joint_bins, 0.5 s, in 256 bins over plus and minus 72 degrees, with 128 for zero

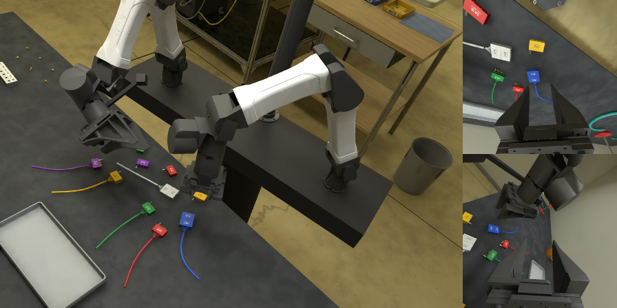R joints 7 21 124 -30 24 105, 438 -77 1004, 25 95 -18, 64 -2 77, 50. L joints 37 25 92 55 104 65, 371 66 888, 24 12 -96, -48 88 -1, 42. Camera 922 369 1659, -65 -30 -70, -57 80 19

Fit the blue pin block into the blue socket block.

128 128 128 128 128 128 171 128 117 129 138 128 128 143
